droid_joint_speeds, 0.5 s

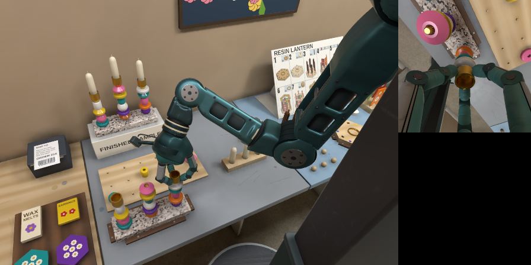R joints -67 5 110 38 -99 118, 149 336 170, 1 0 -100, 77 -64 1, 28, tips 0 -21 153, 19 11 153, -20 12 153. Torso joints 827. Base. Camera -283 315 730, 73 -7 -68, -7 -100 3

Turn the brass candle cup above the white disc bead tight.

[-0.30, -0.23, 0.27, -1.02, 0.74, 1.71, 0.93, 0.000, 0.016, -0.011, -0.024, -0.012, -0.016, 0.033, -0.018, -0.015, 0.000, 0.000, 0.000, 0.000]
